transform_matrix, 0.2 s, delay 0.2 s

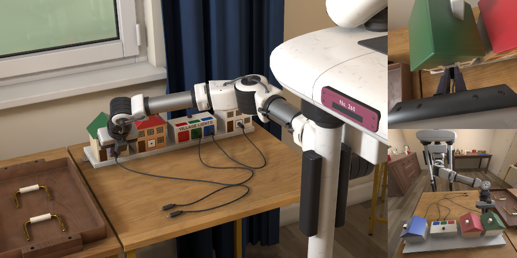R 918 314 50, 57 -2 -82, -3 -100 0, 11. Base. Camera -672 776 878, 82 -38 -42, -44 -90 -4
matrix: 0.822 -0.028 0.569 0.918 -0.024 -1.000 -0.015 0.314 0.569 -0.001 -0.822 0.050; gripper: 0.011
base: 0.000 0.000 0.000

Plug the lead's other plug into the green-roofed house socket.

matrix: 0.821 -0.028 0.570 0.918 -0.023 -1.000 -0.015 0.314 0.570 -0.001 -0.821 0.049; gripper: 0.032
